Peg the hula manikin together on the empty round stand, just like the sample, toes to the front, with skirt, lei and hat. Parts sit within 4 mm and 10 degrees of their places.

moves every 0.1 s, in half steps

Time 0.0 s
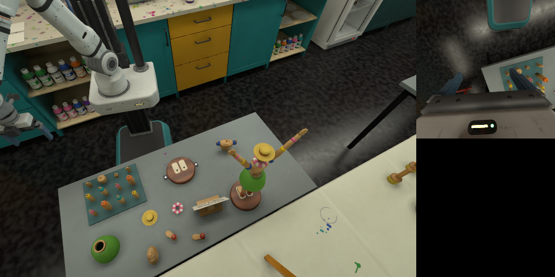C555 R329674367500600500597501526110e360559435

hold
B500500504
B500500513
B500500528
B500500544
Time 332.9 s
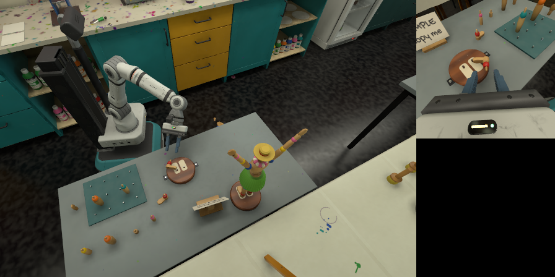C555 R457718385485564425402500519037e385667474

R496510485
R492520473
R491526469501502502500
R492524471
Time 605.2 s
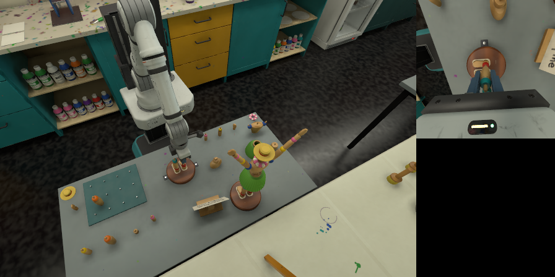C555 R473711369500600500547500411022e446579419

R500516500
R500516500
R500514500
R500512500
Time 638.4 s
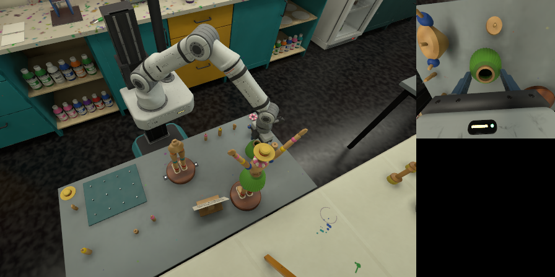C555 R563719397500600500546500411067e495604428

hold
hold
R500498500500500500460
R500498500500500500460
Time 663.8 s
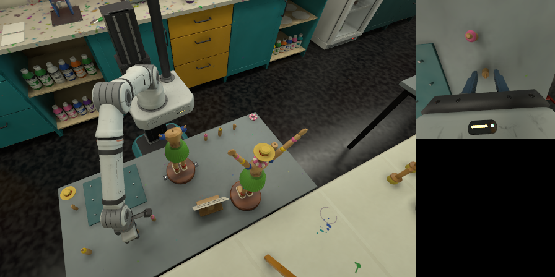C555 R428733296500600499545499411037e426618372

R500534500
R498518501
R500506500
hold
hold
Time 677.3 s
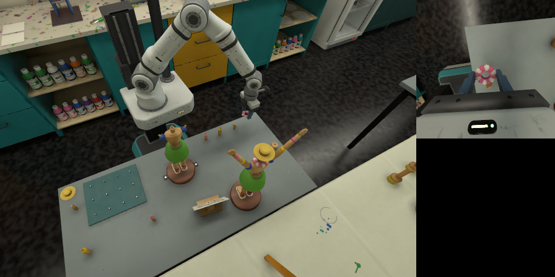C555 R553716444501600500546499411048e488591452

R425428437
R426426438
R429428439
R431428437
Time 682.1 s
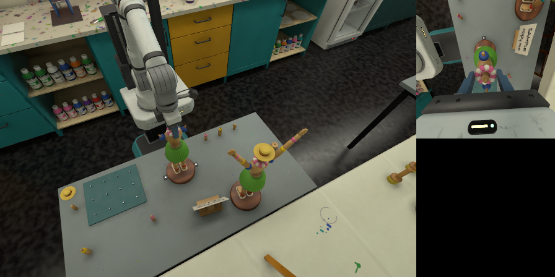C555 R469654367500600499546499411055e430568448

hold
hold
hold
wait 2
R504484502
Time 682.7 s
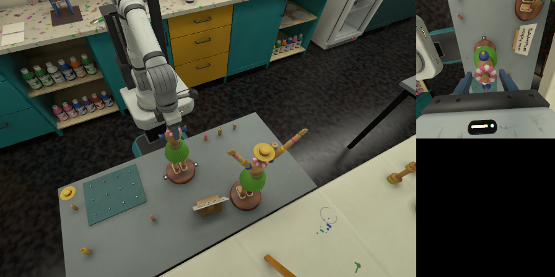C555 R469654367500600499546499411063e430568448

R515474509
R543484525
R572504537
R594524546503500500500
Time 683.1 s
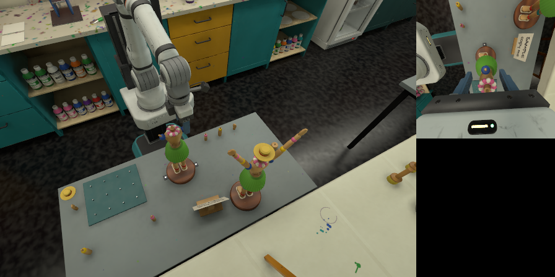C555 R478652372500600499546499411063e431568449

R604536548
R606544544
R606550542
R605556537
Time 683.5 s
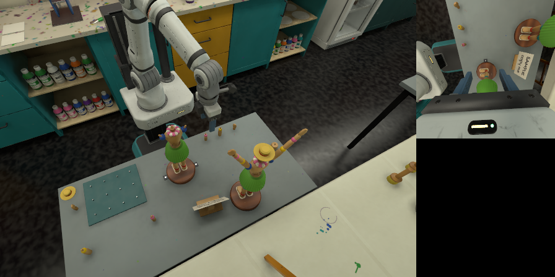C555 R500661382500600500546500411063e439570444

R606560534500502500500
R605564530
R605566527
R602568524
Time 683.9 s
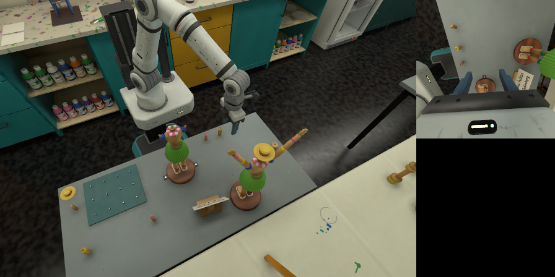C555 R526676389499600500545500411063e455575437

R601570522
R602572520
R603572518
R602572517
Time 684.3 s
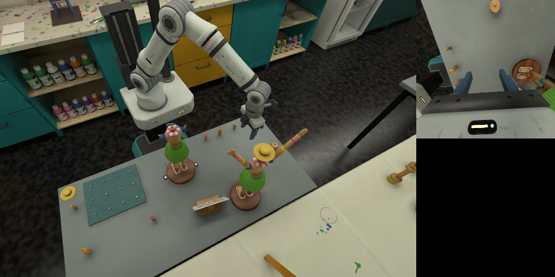C555 R548691394499600500545500411063e474585432

R602572517
R602572517
R602572517
R602572517
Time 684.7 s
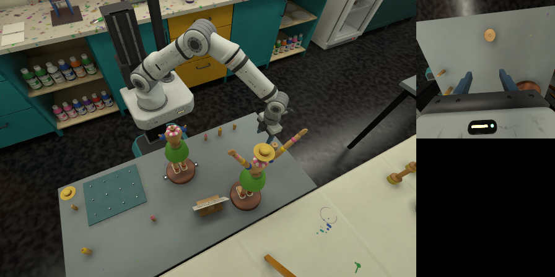C555 R570706398499600500545500411063e493601430

R599568516
R588558515
R568544513
R538524506500502497500
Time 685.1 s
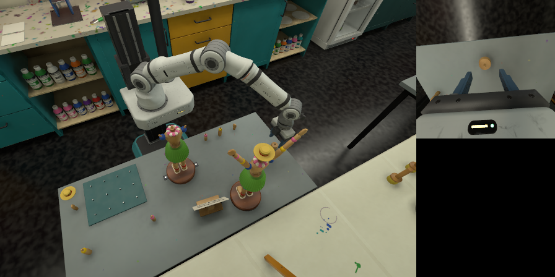C555 R587718401499600500545500411063e507619430

R513508500
R502498499
hold
R500504500500500500494
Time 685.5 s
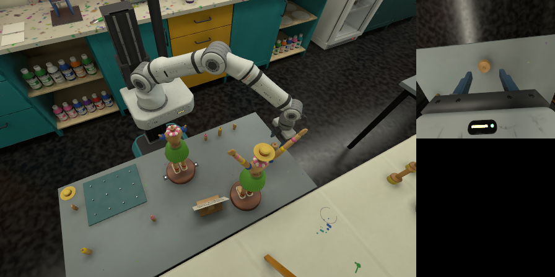C555 R587718401500600500545500411063e508621430

R501518504
R501536507499500498500
R501550507
R500554503
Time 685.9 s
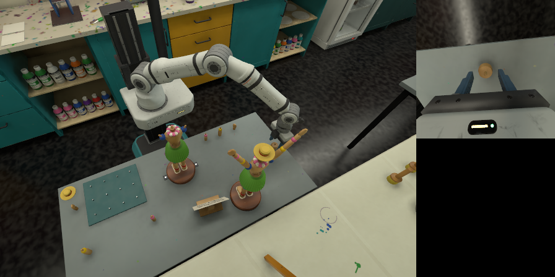C555 R588726402501600500545499411057e509623430

R500550500
R500540500
R500522500
R498508501
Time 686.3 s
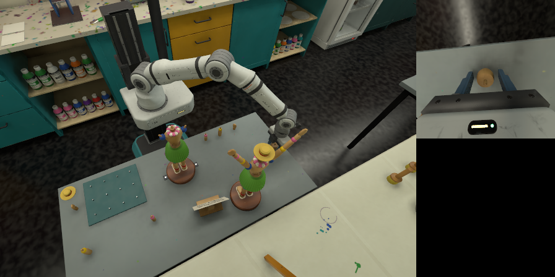C555 R588734402501600500545499411057e512628429

hold
hold
R500498500498500501460
R500498500498500501460
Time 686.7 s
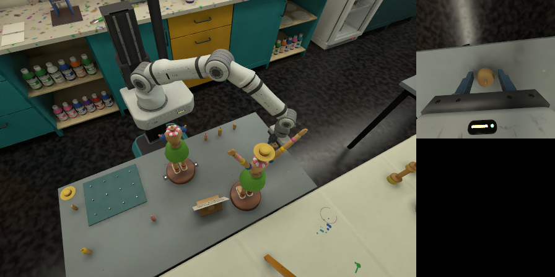C555 R588733402500600499545499411052e512628429

R500500500500500500460
R500500500500500500460
R500500500500500500461
hold
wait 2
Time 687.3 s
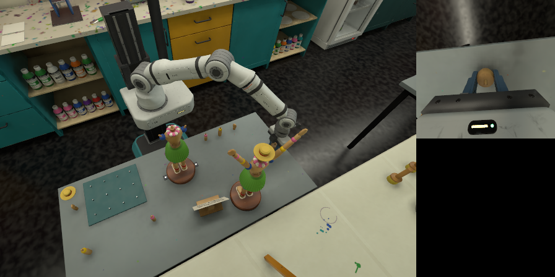C555 R588734402500600499545499411034e512628429

R496476498
R489452496
R463430486
R437424475
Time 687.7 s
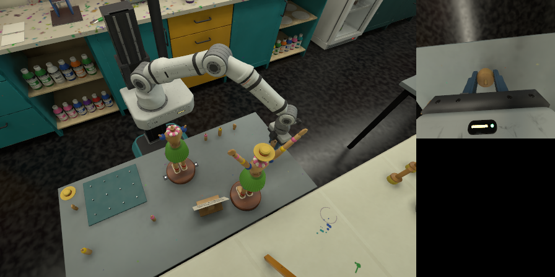C555 R584725401501600499545499411034e508621429

R420420466
R412422465501498502500
R409424462
R408424463
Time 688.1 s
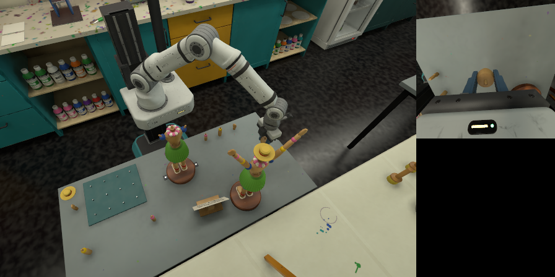C555 R566708393501600499545499411034e493602428

R408424463
R408424463
R408424463
R409424465
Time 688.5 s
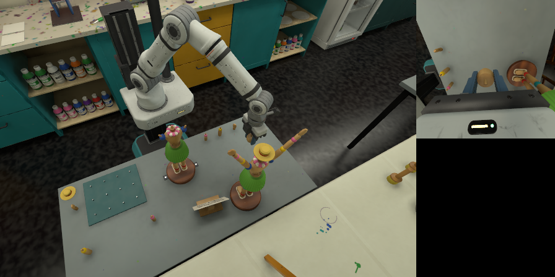C555 R548694386501600499545499411034e476588428

R409424465
R409424465
R410422466
R410422466501498502500
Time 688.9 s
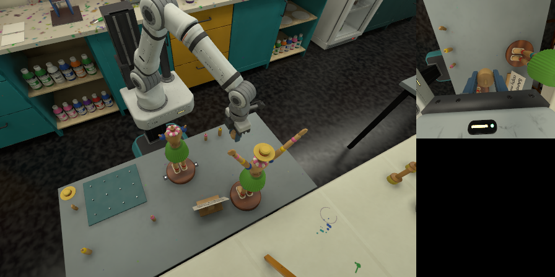C555 R526675378501600499545499411034e459578431

R409422467
R409422467
R407422469
R405424470
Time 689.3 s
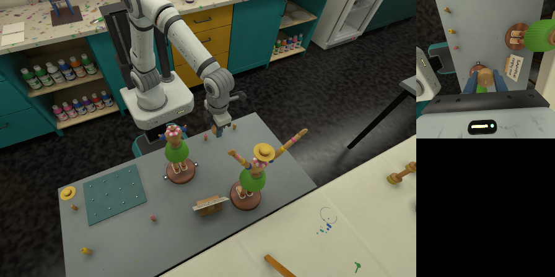C555 R506658371501600500546499411034e445572437

R402428472
R399432475
R394442478
R391452481
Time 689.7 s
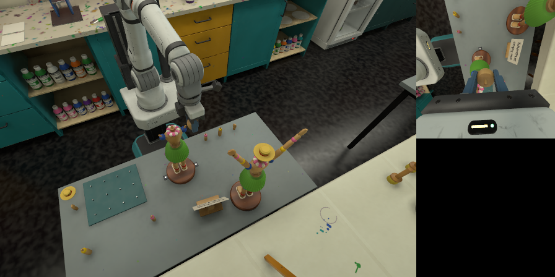C555 R484644366501600500546499411034e434569443

R403472487
R423488492
R458498495
R486500498
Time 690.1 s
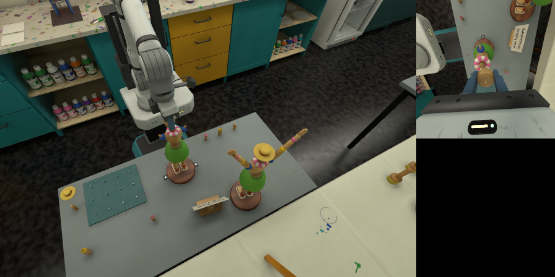C555 R468640364500600500546500411034e429568448

hold
hold
R503504510
R508508519499500498500
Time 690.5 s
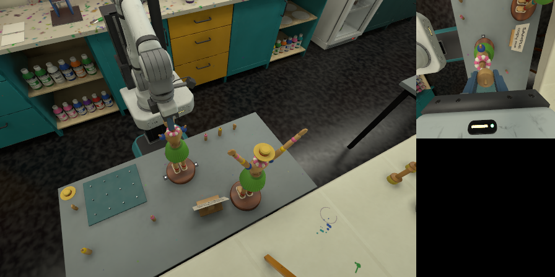C555 R468641365500600500546500411034e429568448

R505510516
R501512507
R501514502
R501514502
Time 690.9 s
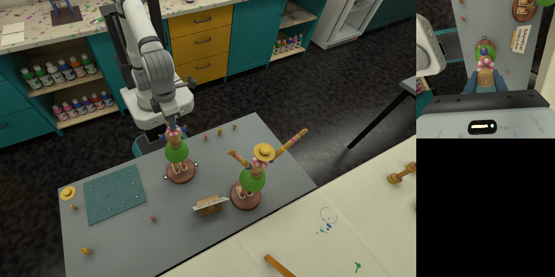C555 R468644367500600499546499411034e429568450

R500514500
R499514498
R500512500
R500510500
